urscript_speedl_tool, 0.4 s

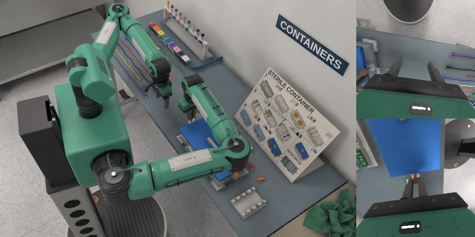R 62 1169 973, 1 100 0, -85 1 -52, 14. L -73 1166 1064, 0 100 0, -52 0 85, 70. Base. Camera 1274, 0 77 63, 100 0 0

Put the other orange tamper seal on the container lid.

speedl(in_tool([-0.001, -0.001, 0.034, 0.00, 0.00, 0.00]), a=5) # right
rq_move(255) # right
speedl(in_tool([0.000, 0.000, 0.000, 0.00, 0.00, 0.00]), a=5) # left
rq_move(93) # left
set_base([0.000, 0.000, 0.000])
